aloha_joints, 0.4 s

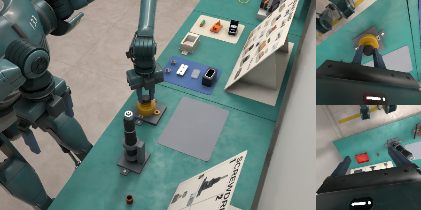R joints 116 45 -87 124 -63 97 -99, 323 -142 1088, 0 0 -100, 0 100 0, 110. L joints 108 56 -125 126 -93 68 -154, 358 230 875, 0 0 -100, 66 75 0, 29. Torso joints 372. Base. Camera 758 -466 1692, -31 61 -73, 89 46 1
[1.893, 0.980, -2.185, 2.192, -1.627, 1.189, -2.689, 0.26, 2.019, 0.781, -1.515, 2.162, -1.096, 1.692, -1.720, 1.00, 0.372, 0.000, 0.000, 0.000]

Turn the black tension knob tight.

[1.902, 0.977, -2.195, 2.193, -1.623, 1.183, -2.888, 0.40, 2.019, 0.781, -1.515, 2.162, -1.096, 1.692, -1.720, 1.00, 0.372, 0.000, 0.000, 0.000]
